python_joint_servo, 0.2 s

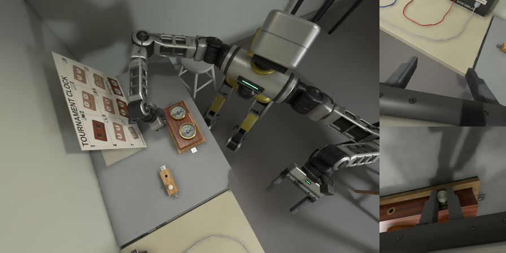R joints 110 53 -108 94 -60 95 69, 409 -248 834, -30 17 -94, -50 -87 0, 16. L joints 100 88 -77 134 -109 63 43, 444 296 954, 81 -13 -58, -17 -99 -1, 87. Torso joints 226. Base. Camera 591 1 1578, -29 -17 -94, -55 83 2
right.servo_j([1.914, 0.929, -1.884, 1.641, -1.040, 1.651, 1.200])
right.gripper.move(0.016)
left.servo_j([1.750, 1.528, -1.350, 2.341, -1.902, 1.106, 0.749])
left.gripper.move(0.087)
torso.move(0.226)
base.move(0.000, 0.000, 0.000)

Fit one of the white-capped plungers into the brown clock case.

right.servo_j([1.910, 0.928, -1.883, 1.637, -1.030, 1.654, 1.196])
right.gripper.move(0.028)
left.servo_j([1.750, 1.529, -1.350, 2.341, -1.901, 1.105, 0.749])
